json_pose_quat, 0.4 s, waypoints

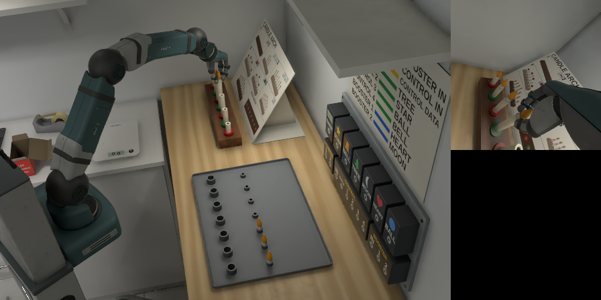R 733 122 174, 0 0 -100, 99 16 0, 12, tips 16 32 124, 25 59 126, 7 59 125. Base. Camera -260 -1078 1131, 49 59 -64, 73 -68 -7
{"arm": {"position": [0.733, 0.122, 0.174], "rotation": [0.001, -0.649, -0.761, 0.001], "gripper": 0.012, "thumb": [0.016, 0.032, 0.124], "index": [0.025, 0.059, 0.126], "middle": [0.007, 0.059, 0.125]}, "base": [0.000, 0.000, 0.000]}

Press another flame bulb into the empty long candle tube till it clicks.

{"arm": {"position": [0.733, 0.122, 0.176], "rotation": [-0.002, -0.651, -0.759, -0.001], "gripper": 0.023, "thumb": [0.016, 0.026, 0.124], "index": [0.024, 0.068, 0.125], "middle": [0.007, 0.067, 0.125]}}
